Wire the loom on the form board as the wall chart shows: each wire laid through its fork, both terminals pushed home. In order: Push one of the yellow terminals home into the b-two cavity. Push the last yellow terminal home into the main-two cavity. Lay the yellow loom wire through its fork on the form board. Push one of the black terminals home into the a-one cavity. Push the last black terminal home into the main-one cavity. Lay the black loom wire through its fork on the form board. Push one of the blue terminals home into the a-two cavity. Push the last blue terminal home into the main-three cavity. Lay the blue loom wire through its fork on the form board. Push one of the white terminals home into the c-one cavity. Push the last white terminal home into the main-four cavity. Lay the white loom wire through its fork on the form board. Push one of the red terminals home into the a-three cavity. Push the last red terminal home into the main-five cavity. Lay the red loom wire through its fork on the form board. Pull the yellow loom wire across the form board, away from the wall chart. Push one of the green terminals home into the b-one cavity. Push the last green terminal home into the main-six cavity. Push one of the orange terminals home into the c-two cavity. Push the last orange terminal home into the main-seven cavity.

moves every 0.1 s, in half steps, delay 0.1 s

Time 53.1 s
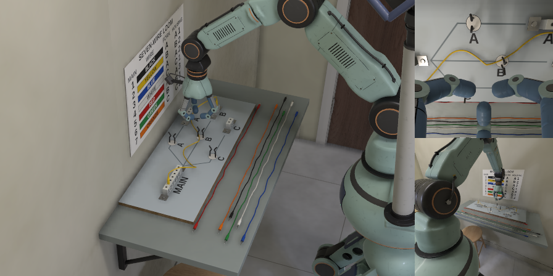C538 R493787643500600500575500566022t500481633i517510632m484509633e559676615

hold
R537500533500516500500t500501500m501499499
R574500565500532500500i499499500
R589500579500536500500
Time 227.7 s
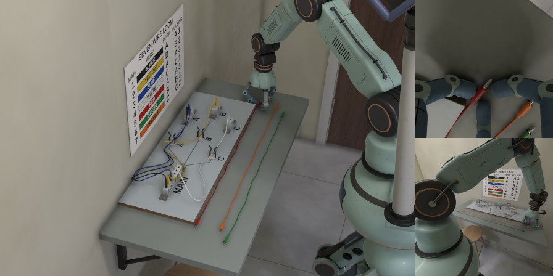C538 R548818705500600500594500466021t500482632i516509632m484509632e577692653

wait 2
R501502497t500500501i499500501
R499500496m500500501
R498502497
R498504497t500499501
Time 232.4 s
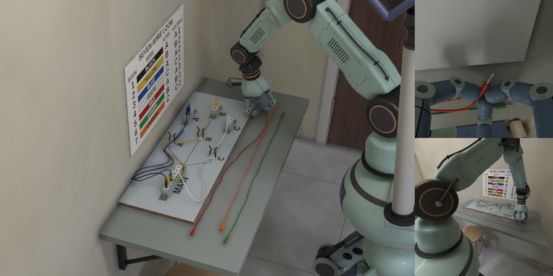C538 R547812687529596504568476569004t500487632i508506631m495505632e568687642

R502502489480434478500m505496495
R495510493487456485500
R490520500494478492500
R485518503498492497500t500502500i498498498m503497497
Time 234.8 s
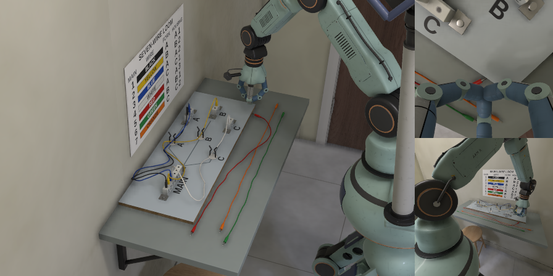C538 R538802688500600500520500598000t500492634i507503633m494504634e575679640

Ri496498497
hold
hold
hold
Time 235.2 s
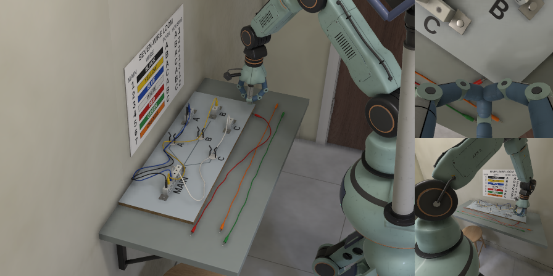C538 R538802688500600500520500598000t500492634i507503633m495504634e575679640

Rm504496496
Ri497498497
Rm504496497
hold
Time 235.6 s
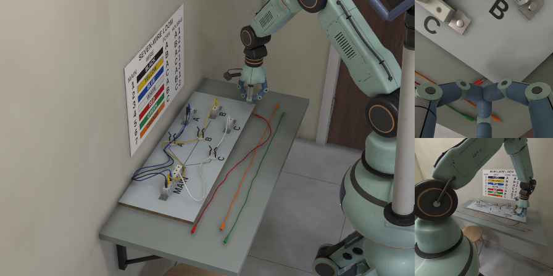C538 R538802688500600500520500598000t500492634i507503633m495504633e575679640

Rm503497497
hold
hold
hold
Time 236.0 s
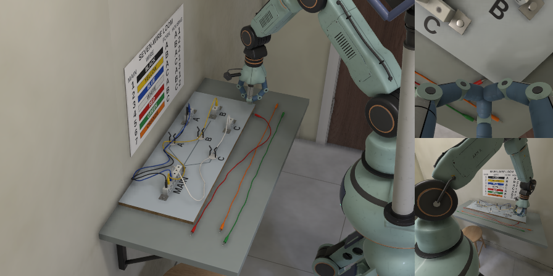C538 R538802688500600500520500598000t500492634i507503633m495504633e575679640

hold
Rt500503497i497498498
hold
hold
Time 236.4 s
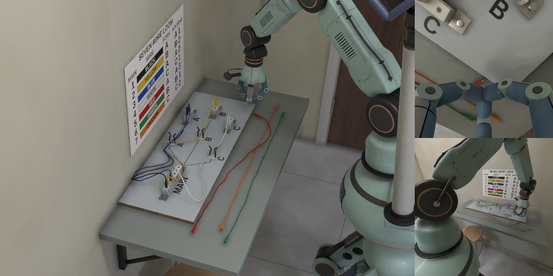C538 R538802688500600500520500598000t500492633i507503633m495504633e575679640

Rt500503498m503498497
hold
hold
hold
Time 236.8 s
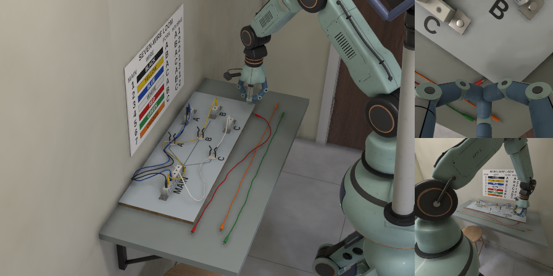C538 R538802688500600500520500598000t500492633i507503632m494504633e575679640

hold
hold
hold
R512508499500538500500
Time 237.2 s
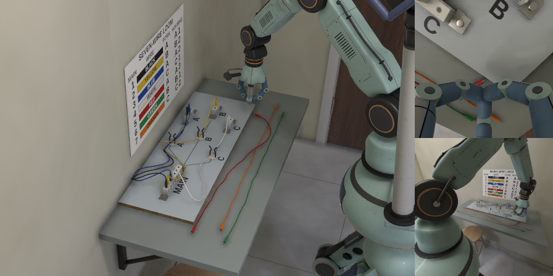C538 R538802688500600500520500598000t500492633i507503632m494504633e575679640

R525516497500578500500t500500498i500500498m500500498
R535516498502586499500t500494499i506503500m493503499
R539514497502572499500t500489499i510505500m489506500
R526508499500542500500i509505501
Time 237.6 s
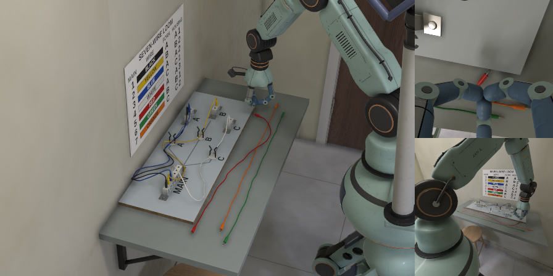C538 R544805688500600500566500575006t500489632i510504632m491505632e576678641

hold
R500500500500502500500i502502500
Ri500501500
R500504500t500500501
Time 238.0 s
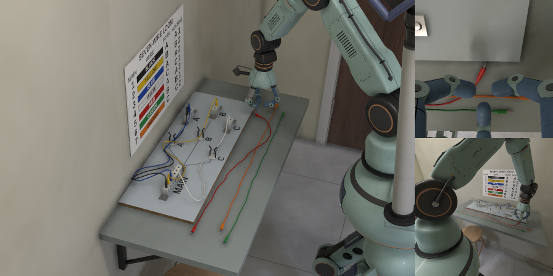C538 R546806688500600500575500566022t500481632i517509632m483510633e578678641

R500530500499502498500i499500500m501500500
R500552503499504498500t500501500m501499500
R501550502
R501532502
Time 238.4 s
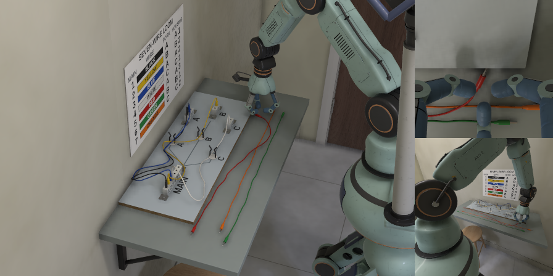C538 R546814688501600499576500565021t500481633i516509632m484509633e576682644

R504518502
R505512504
hold
R501500502
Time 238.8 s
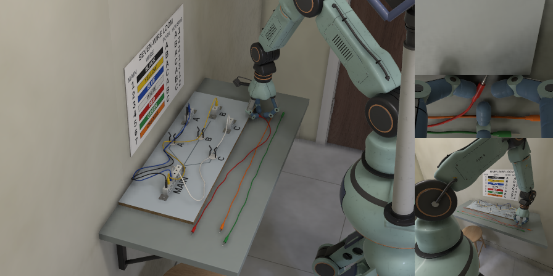C538 R547818689500600499576500565021t500482632i516509632m484509633e575685646

hold
hold
hold
Rt500505500i496498500m504498500
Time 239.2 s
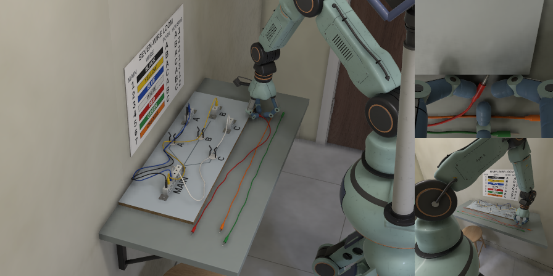C538 R547817689500600500576500565021t500482632i516509632m484509633e575685646

hold
Rt500504500i496498500m505498500
Rt500504500i496498500m505498500
Rt500504500i496498500m504497500
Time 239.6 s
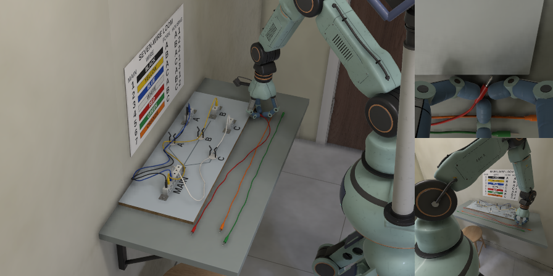C538 R547817689500600500576500565011t500487632i512507632m488507633e575685646

Rt500499500i496498500m504497500
Ri495497500m500499500
R500502500m500500499
Ri495497500
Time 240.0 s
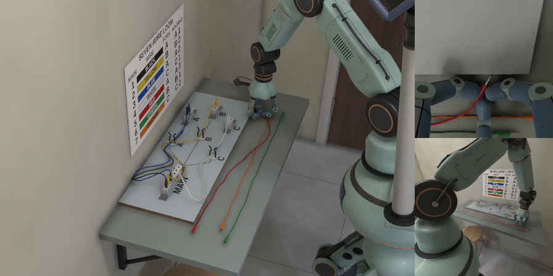C538 R547817689500600500576500565007t500486633i508505633m491505633e575685646

Rt500502499i499498498m503498498
Rt500505497i497497496m506496496
hold
Ri496497496
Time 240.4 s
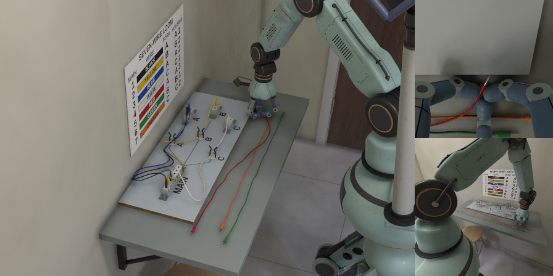C538 R547817689500600500576500565005t500486632i506505633m492505632e575685646

R500502500i496496496
R500504500i498496497m504496497
R500504500t500503499
R500502500i497496497
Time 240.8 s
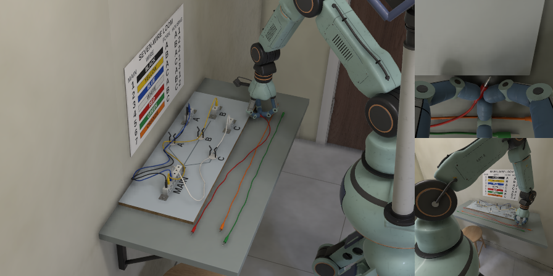C538 R547818689500600500576500565004t500487632i506505632m492505632e575685646

R500488500501496494500t500504499m505495496
R502474499501486487500i496495496
R502470496498466472500t500505498
R504476495495450457500
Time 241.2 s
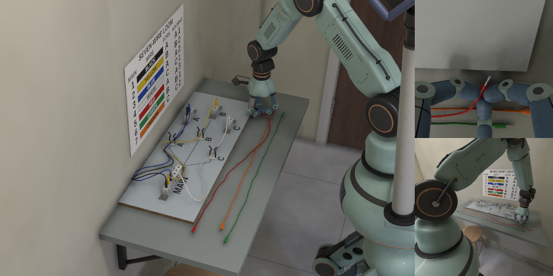C538 R547814689507600500570495571004t500487632i506505632m493505633e574684645

R503486498496444452500m505494495
R500496497497448453500
R494510499498466470500
R490518502499482484500
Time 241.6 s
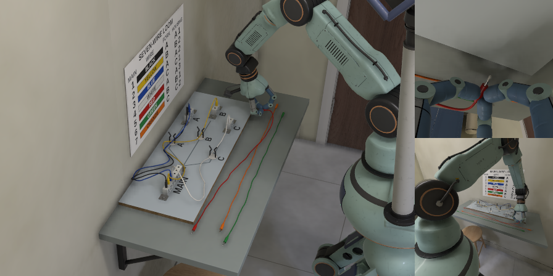C538 R548812688538592506534480592004t500487632i506505632m493505633e566689642

R486514505500492493500
R483506504
R481498501499498506500
R483494500498498511500
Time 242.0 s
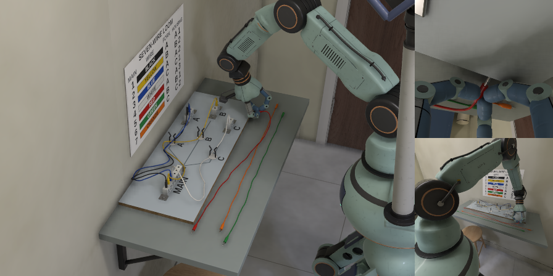C538 R545814689542591508528479594004t500487632i506505632m492505633e562695642

R481490501497496524500
R481490504492492535500
R486490505490490538500i498494496
R491488509490490538500i495497496
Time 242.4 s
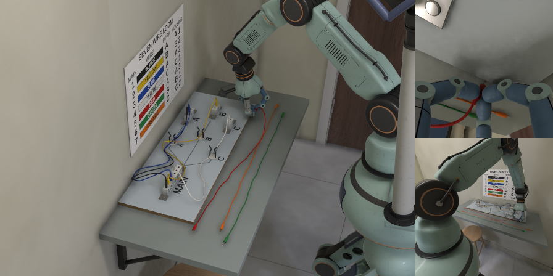C538 R541812689523597506526488596003t500486633i505502631m492505632e566689641

R491488511491490533500
R491486511493492525500
R493466507496494515500
R497448502
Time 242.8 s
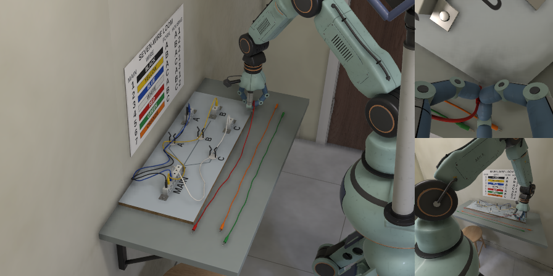C538 R539809691502600501521499598002t500486633i504501630m492506633e573684643

R499462498498500501500
Rt500505496m504492495
hold
hold
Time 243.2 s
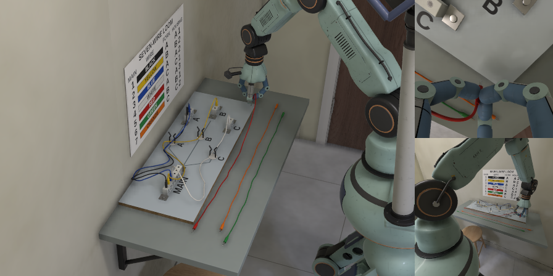C538 R538802691500600500520500598002t500486633i504501630m493506632e575679641

R500500500
hold
hold
hold
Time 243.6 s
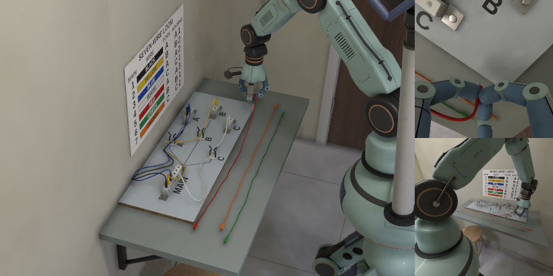C538 R538803691500600500521500598002t500486633i504501630m493506632e575680641

hold
hold
hold
hold
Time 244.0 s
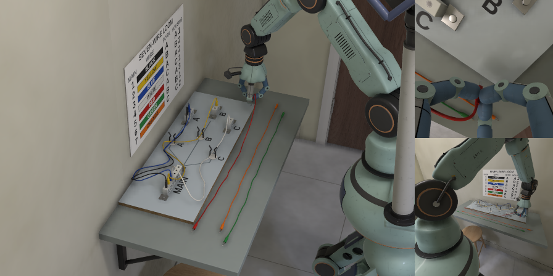C538 R538803691500600500521500598002t500486633i504501630m493506632e575680641

hold
hold
hold
hold
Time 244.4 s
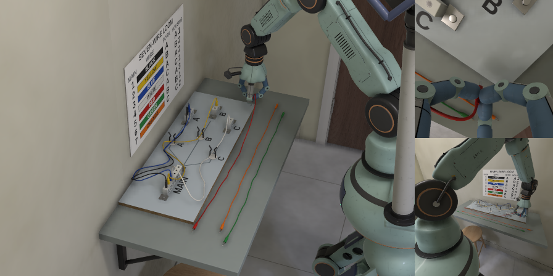C538 R538803691500600500521500598002t500486633i504501630m493506632e575680641

Rm503492496
hold
hold
hold
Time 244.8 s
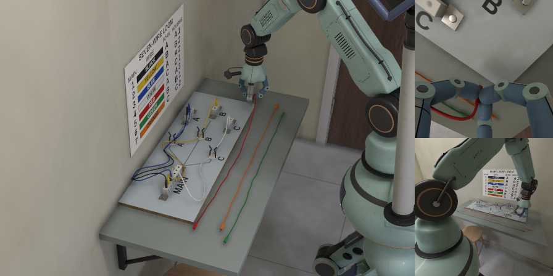C538 R538803691500600500521500598002t500486633i504500630m492506632e575680641

hold
hold
hold
hold
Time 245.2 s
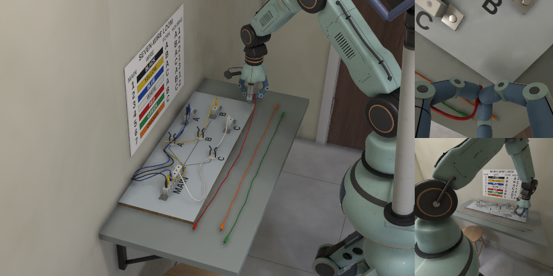C538 R538803691500600500521500598002t500486633i504500630m492506632e575680641

hold
hold
hold
hold
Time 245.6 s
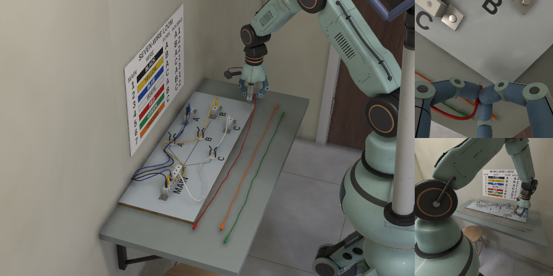C538 R538803691500600500521500598002t500486633i504500630m492506632e575680641

R486452498
R471408493500498500500
R458404488501488502500
R445426485501474502500
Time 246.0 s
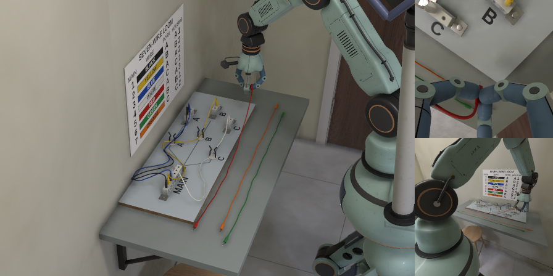C538 R534790690500600500519500598002t500486633i504500630m492506632e577675637

R427454480504450502500
R411480474508430504500
R399494468507418507500
R398500466507414507500
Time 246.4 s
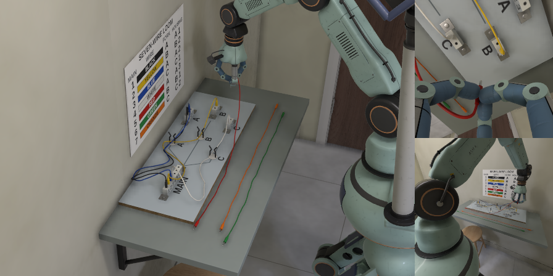C538 R517781685497600504476495597002t500486633i504500630m492506632e573673631

R399502468507414507500
R401504469507416507500
R416516481507430507500
R438534495506448505500
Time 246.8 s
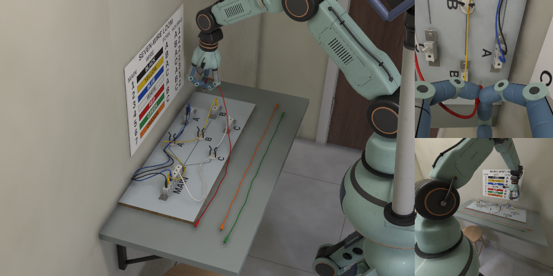C538 R495782678489599505423488563002t500486633i504500630m492506632e565679629

R463554514502470503500
R483564524500488503500
R495544518
R500516507501500502500
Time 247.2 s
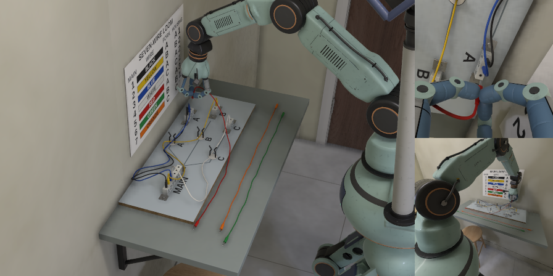C538 R487793680487599504412486546002t500486633i504500630m492506632e558690633

hold
hold
hold
R498514501
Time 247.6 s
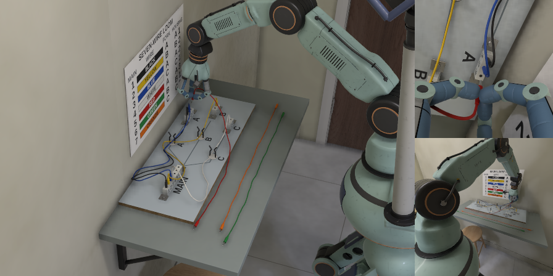C538 R487794681486599505413486546002t500486633i504500630m492506632e558691633

R496528505
R495532511
R498528514
R498522511
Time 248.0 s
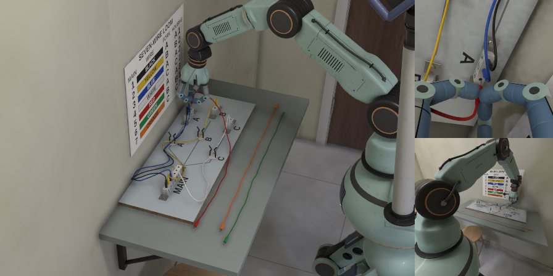C538 R487799682486599505413486547002t500486633i504500630m492506632e556695635

R499518508
R497512507
R497508502t500506496m507495495
R493506497
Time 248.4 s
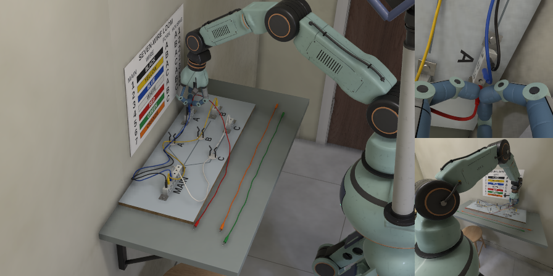C538 R486803684486599505413486547002t500486633i504500630m493506632e555698636

R490506497
hold
hold
R497502500
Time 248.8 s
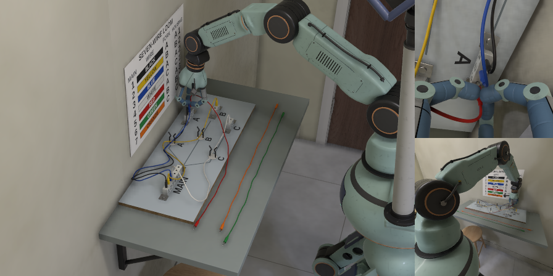C538 R485803684486599505413486547001t500487632i505501630m495507631e555699636

hold
hold
R499504498501506502500
R499504496502512503500
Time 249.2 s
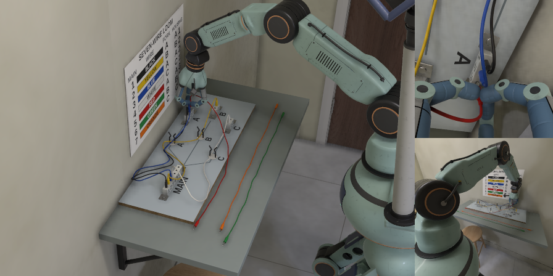C538 R485803684486599505413486547001t500487632i505501630m496507631e555699636

R499506496501510502500
R499508498498506501500
R500510500
R500510500
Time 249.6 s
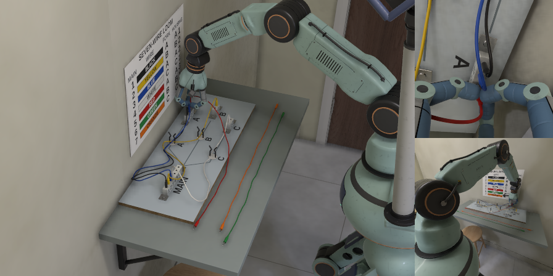C538 R485804683485599506416484552001t500487632i505501630m496506631e555698636

hold
hold
Rt500505497m503495497
Rt500504498i499501499m500497498
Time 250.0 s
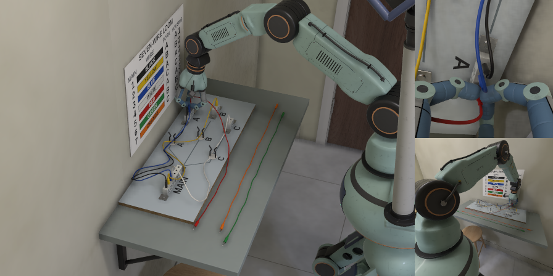C538 R485804683485599506416484553001t500487632i505501630m496506631e555699636

Rt500500499i505505502m495500501
Rt500498501i508507503m492502502
Ri509506503m492501502
R498502501t500498501i507505502m492500502
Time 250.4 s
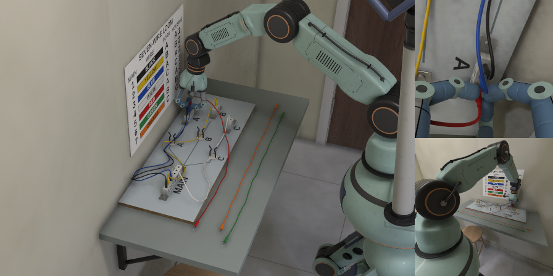C538 R485805683485599506416484552008t500486632i509504631m491508632e555699636

Rt500499500i506505502m497500501
Ri505505501m499500500
R497496500502500499500i504505501
R500488503500492497500i504505501
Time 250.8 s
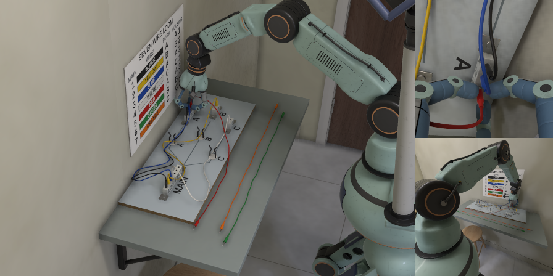C538 R486806683485599506416484552015t500485633i513506632m486508633e555699636

R502482506499484496500
R502486506500488497500
Ri501503501
Ri500502500
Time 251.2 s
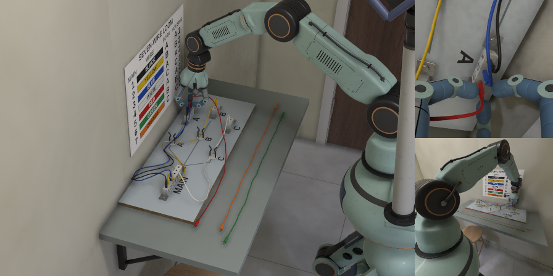C538 R486803684486599505412485545018t500484633i516510633m486508633e555698636

Ri499501500
Rt500505500i496498500m505498500
R497500500i495497500
R497502500t500505500i495497499m505498500
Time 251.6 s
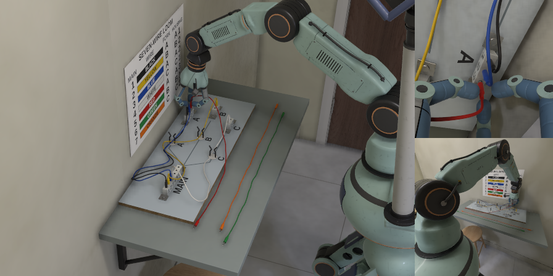C538 R486803684486599505412485545013t500487633i515509633m488507633e555698636

R498504501t500499500i495496499m505497500
R498502501i495497500m504497500
Ri496497500m500499500
Ri495497500
